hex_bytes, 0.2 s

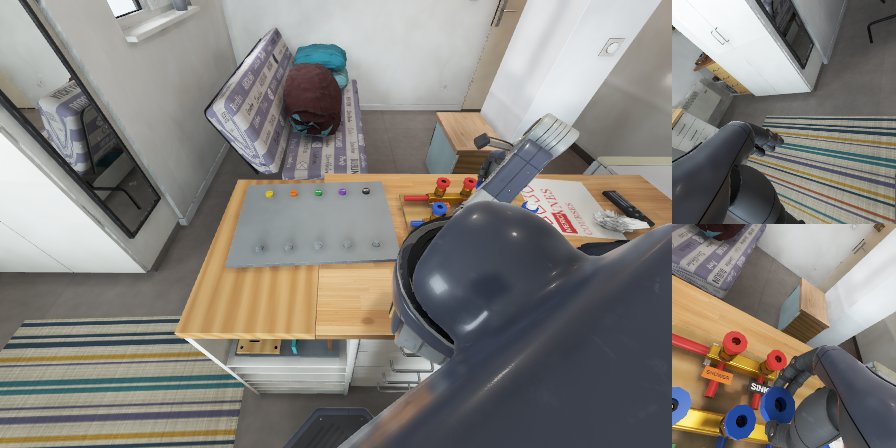R 419 460 561, 0 100 -1, 26 1 97, 33, tips 15 23 124, 24 70 126, 6 71 125, -10 42 56, -22 42 51. L -509 484 -36, 0 100 0, 71 0 -71, 96, tips 15 12 123, 21 -106 124, 4 -106 125, -13 -107 122, -28 -104 102. Base. Head -45 48. Camera 1549, 0 74 67, 100 0 0

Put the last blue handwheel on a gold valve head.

60883F7E77E97F9865D02800800800800800800800800800800800800800800800800800800800800800000800800800800800800800800800800800800800800800800800800800800
